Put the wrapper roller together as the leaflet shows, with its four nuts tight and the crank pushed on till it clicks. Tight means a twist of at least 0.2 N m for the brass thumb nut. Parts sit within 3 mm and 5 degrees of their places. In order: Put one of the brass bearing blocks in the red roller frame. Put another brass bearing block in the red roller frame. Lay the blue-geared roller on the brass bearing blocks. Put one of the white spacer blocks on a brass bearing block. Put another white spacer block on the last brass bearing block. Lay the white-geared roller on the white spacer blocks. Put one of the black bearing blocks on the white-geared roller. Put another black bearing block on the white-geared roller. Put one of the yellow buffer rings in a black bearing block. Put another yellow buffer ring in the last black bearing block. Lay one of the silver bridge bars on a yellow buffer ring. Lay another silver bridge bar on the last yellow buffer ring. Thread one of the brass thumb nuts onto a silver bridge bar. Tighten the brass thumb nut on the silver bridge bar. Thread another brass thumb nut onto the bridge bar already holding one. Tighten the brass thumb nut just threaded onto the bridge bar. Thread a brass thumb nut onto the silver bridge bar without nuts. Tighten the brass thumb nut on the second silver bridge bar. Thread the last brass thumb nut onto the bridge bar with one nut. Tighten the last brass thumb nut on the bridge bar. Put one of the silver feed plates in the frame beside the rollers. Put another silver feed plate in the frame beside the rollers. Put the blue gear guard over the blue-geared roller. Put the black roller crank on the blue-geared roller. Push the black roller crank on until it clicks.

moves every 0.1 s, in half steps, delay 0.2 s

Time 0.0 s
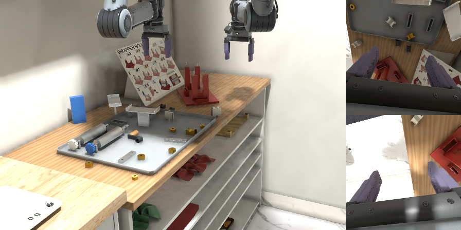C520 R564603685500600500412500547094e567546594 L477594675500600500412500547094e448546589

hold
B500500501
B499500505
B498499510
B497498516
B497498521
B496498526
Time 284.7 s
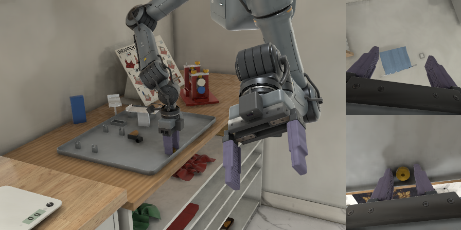C520 R491660582500600500544500590042e466552643 L529574379489554416581456461094e574588494

R500500500500500502460
R500500500500500500460
hold
R500500500500500500471
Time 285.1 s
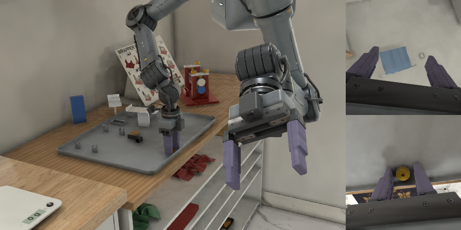C520 R491660582500600500544500590025e466552643 L529574379489554416581456461094e574588494

R500500500
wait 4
R500486500
R500472500
R499456506
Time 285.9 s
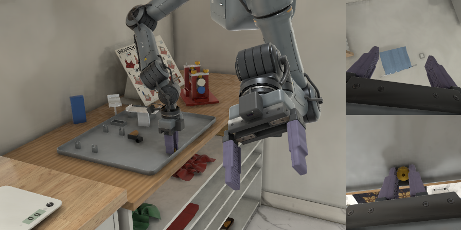C520 R491658582500600500544500590024e466551643 L529574379489554416581456461094e574588494

R502448513500498500500e487470516
R503456533e493468533
R507472557500496498500e506470558
R510480582500494498500e520466582
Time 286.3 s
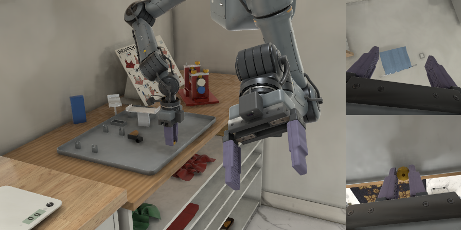C520 R491649584499600499543501590024e464546647 L528574379489554416581456461094e574588494

R509480598500492500500e533458599
R511480604500492500500e551456610
R511482604500492500500e577464620
R511484604500492500500e592460617
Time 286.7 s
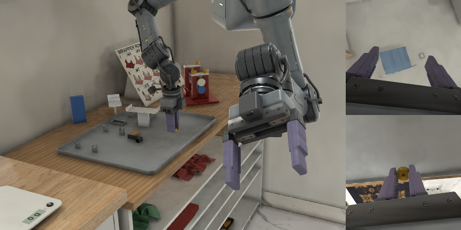C520 R493644606500600500538500592024e471537669 L528574379489554416581456461094e573588494

R511482604500492500500e606454610
R509480604500492500500e617450598
R511482604500492500500
R511482604500492500500
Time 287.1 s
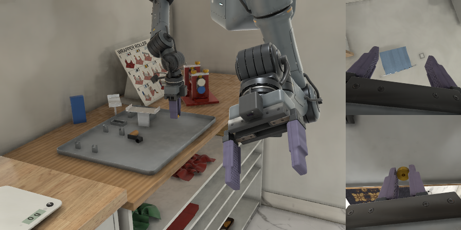C520 R495640626500600500533500594024e495527693 L528574379489554416581456461094e573588494

R509482604500492500500
R509482606500492500500
R511482606500492500500
R511482604500494502500
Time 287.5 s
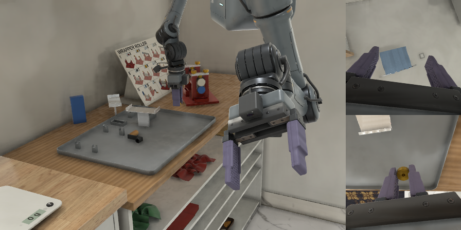C520 R497636650500600500527500596024e520515704 L528574379489554416581456461094e573588494

R509482604500492502500
R509482606500492500500e578470500
R509482606500492500500e566476495
R511482604502492500500e557478493
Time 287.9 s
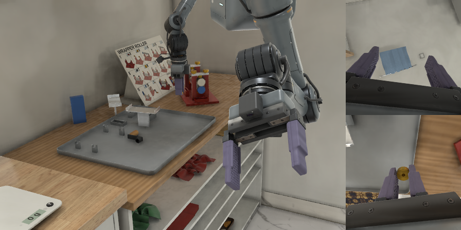C520 R500632676500600499521501598024e541505705 L529574379489554416581456461094e573588494

R511482604502492500500e544478493
R509482604500492500500e530484494
R509482606500494498500e519488496
R509480606502494500500e511490496
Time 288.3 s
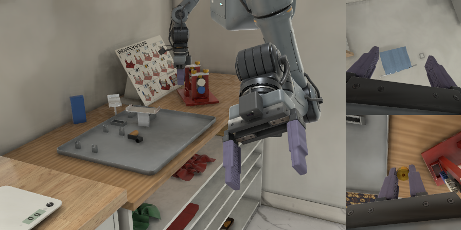C520 R502628697500600500516500599024e551501704 L529574379489554416581456461094e574588494

R511480604502492500500e507492497
R511482604500492500500e500500500
R509482606500492500500
R509482606500492500500
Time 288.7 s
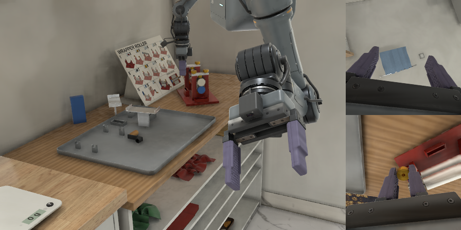C520 R505624720500600500510500599024e553499703 L528574379489554416581456461094e574588494

R511482604502492500500
R510482602502492500500
R509482598500494500500
R508488581500494500500
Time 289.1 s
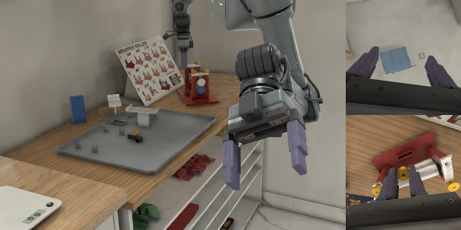C520 R507619746500600500503500600024e546500705 L529574379489554416581456461094e574588494

R506496560
R503510533502498498500
R503518515
R501512506
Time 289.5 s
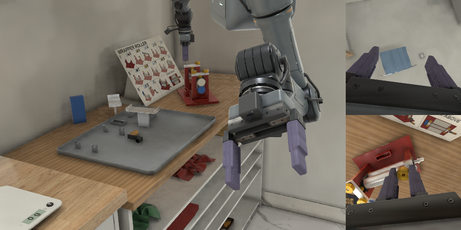C520 R508618760500600499500501600024e538504706 L529574379489554416581456461094e574588494

hold
hold
hold
R500506500
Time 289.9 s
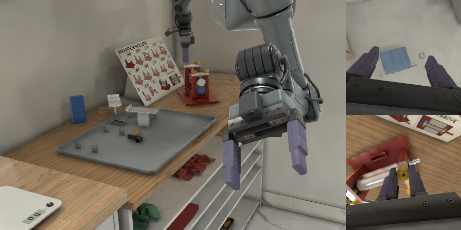C520 R509620761500600500500500600024e537505706 L528574379489554416581456461094e574588494

R500512500500500502500
R500516500
R500516500
hold
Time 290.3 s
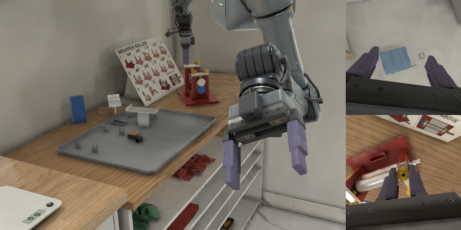C520 R509623761499600500500500600024e536506706 L529574379489554416581456461094e574588494

hold
R498502502500524500500
R498502502500554500500e504512499
R498502502500578500500
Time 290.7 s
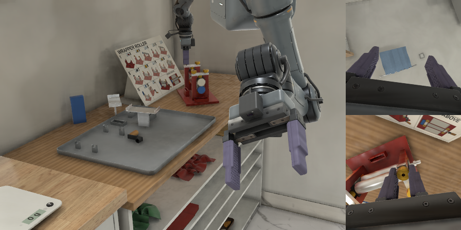C520 R509623761500600500507500600024e535506706 L529574379489554416581456461094e574588494

R498502500500592500500
R498502500500598500500
R498502500498602500500
R498502500498602500500e504516499
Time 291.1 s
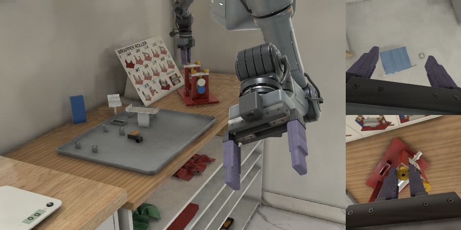C520 R509623761500600500567500574024e537508706 L529574379489554416581456461094e574588494

R498502500500600500500
R498502500500602500500
R498502500500602500500
R498502500500602500500
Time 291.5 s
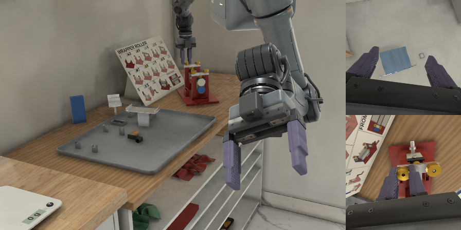C520 R509623761500600500600500506024e539510706 L529574379489554416581456461094e574588494

R498502500500600500500e506518501
R496502499500600500500
R496502499498602500500
R496502499498602500500
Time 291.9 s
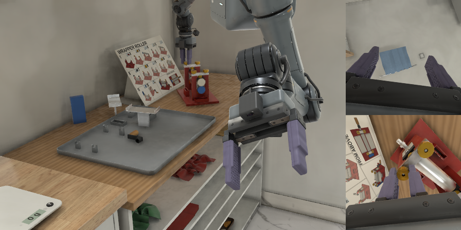C520 R509623761500600500569500428024e541513705 L529574379489554416581456461094e574588494

R496502499500602500500
R496502501500600502500e509524498
R496502501500600502500
R496502501500602500500
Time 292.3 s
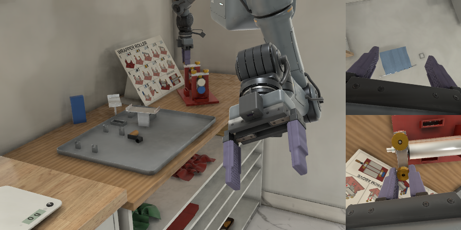C520 R509623761500600500509500400024e542517705 L529574379489554416581456461094e574588494

R496502501500602500500
R496502501500602502500
R496502501500600502500e505530495
R496502501500600500500
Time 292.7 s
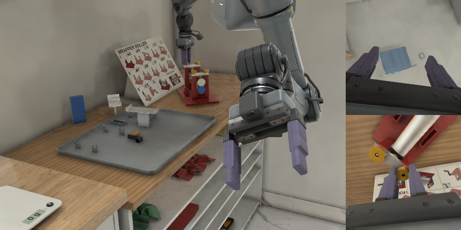C520 R509623761500600500437500423024e543521704 L529574379489554416581456461094e574588494

R496502501500598500500
R496502501500584502500
R496502501500566500500
R496502501500538500500
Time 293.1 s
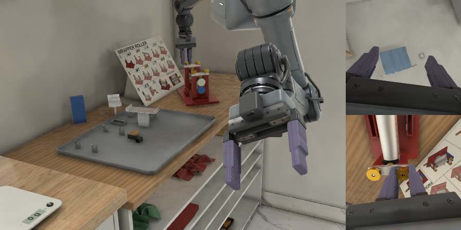C520 R509623761500600500402500483024e544526703 L529574379489554416581456461094e574588494

hold
hold
R498502502502500502514
R496502501502500502509
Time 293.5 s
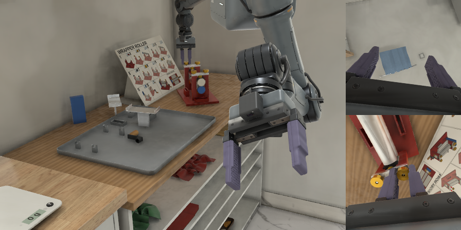C520 R509623761500600500400500499024e543527703 L529574379489554416581456461094e574588494

R496502501500500500500
R498502502
R500500500500496500500
R502500500500472500500
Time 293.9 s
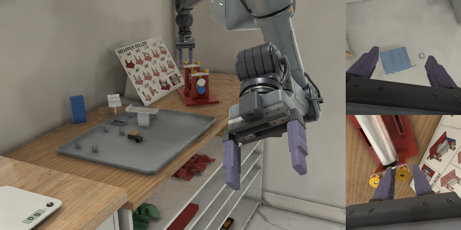C520 R508624761500600500400500499033e543527703 L528574379489554416581456461094e574588494

R500500500500444500500
R500500500500418500500
R500500500500400502500
R500500500500394502500e500482502
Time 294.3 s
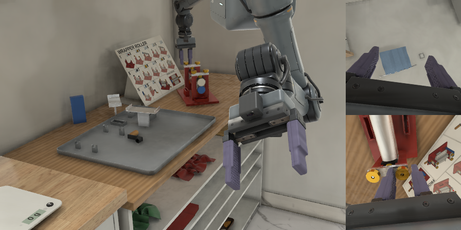C520 R508624761500600500408500460033e543525704 L528574379489554416581456461094e574588494

R500500500502394500500
R500500500502392500500
R500500500500392500500
R500500500500392500500
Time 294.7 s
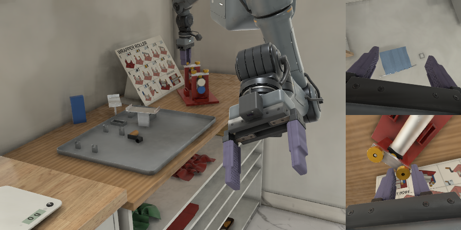C520 R509624761500600500467500406033e542520704 L529574379489554416581456461094e574588494

R500500500500392500500
R502500500500394500500e494486501
R500500500502392500500
R500500500502392500500
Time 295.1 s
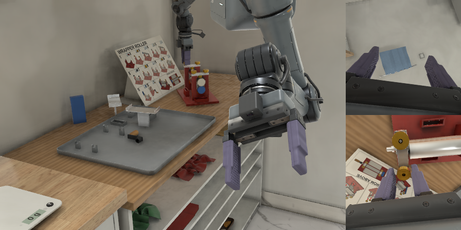C520 R508624761500600500556500417033e540515705 L528574379489554416581456461094e574588494

R500500500500392500500
R498500500500392502500
R500500500500392502500e495492503
R502500500502394500500
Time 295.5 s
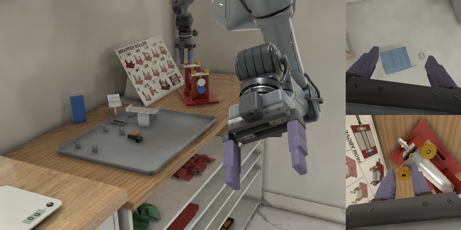C520 R508624761500600500597500476033e538511706 L528574379489554416581456461094e574588494

R500500500502394500500
R500500500500392500500
R500500500500392500500
R500500500500392500500
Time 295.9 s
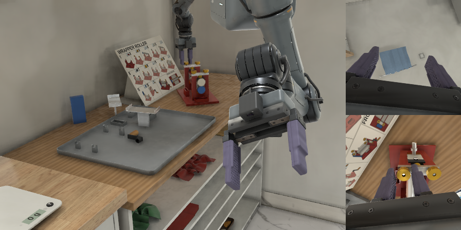C520 R509624761500600500583500555033e537509706 L528574379489554416581456461094e574588494

R500500500500392500500e496498499
R498500500500392502500
R500500502500392502500
R502500500500392500500
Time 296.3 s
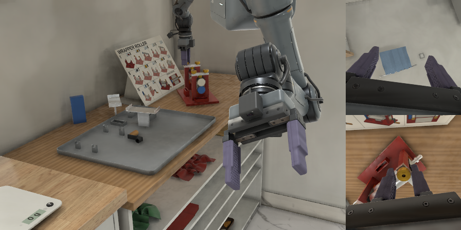C520 R509624761500600499505501600033e536507706 L528574379489554416581456461094e574588494

R500500500502396500500
R500500500502410500500
R500498500500432500500
R500498500500462500500
